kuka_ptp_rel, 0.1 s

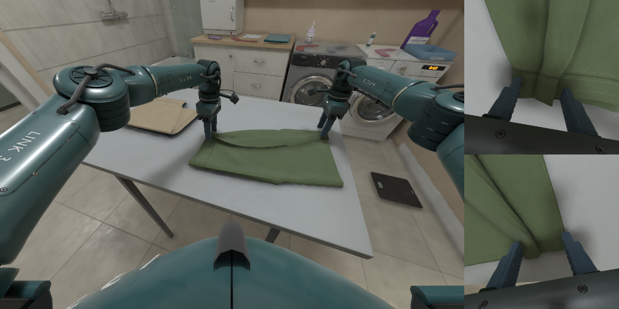R joints 93 30 -99 35 -80 91 -72, 614 -357 835, -7 3 -100, 97 -24 -7, 54. L joints 98 2 -114 40 -64 89 -70, 591 79 837, -12 3 -99, -96 24 13, 53. Torso joints 266. Base. Head 0 45. Camera 111 0 1196, 71 0 -71, 0 -100 0

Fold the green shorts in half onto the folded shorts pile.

R: PTP_REL {A1 -0.12, A2 -0.83, A3 -0.03, A4 -1.55, A5 -0.12, A6 -0.03, A7 -0.71}
R: GRIP(62.3)
L: PTP_REL {A1 0.02, A2 0.18, A3 0.04, A4 0.11, A5 -0.23, A6 -0.66, A7 -0.03}
L: GRIP(62.7)
